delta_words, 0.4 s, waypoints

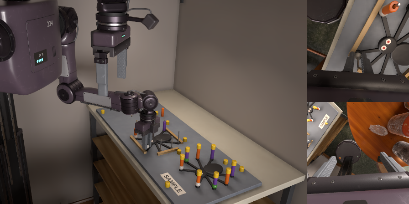R -82 248 669, 0 100 0, -24 0 -97, 110. L 1 700 1125, 0 100 0, 62 0 78, 16. Base. Camera 745, 2 40 91, 100 -4 0

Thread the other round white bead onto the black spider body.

R right 0 L down 6 tipaway 0 open 18 B500500500
